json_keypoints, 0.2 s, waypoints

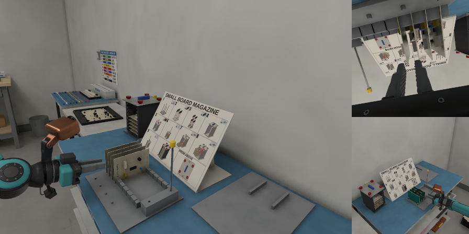R 539 -275 101, 97 -15 -17, 15 99 0, 18. Base. Camera 267 -825 463, 72 61 -32, 66 -75 4
{"arm": {"points": [421.9, -256.4, 121.1, 535.8, -293.2, 100.7, 541.6, -256.2, 100.5]}, "base": [0.0, 0.0, 0.000]}

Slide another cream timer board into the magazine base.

{"arm": {"points": [426.7, -265.7, 122.4, 540.4, -302.4, 100.9, 546.4, -265.3, 101.8]}, "base": [-0.1, 0.1, 0.000]}
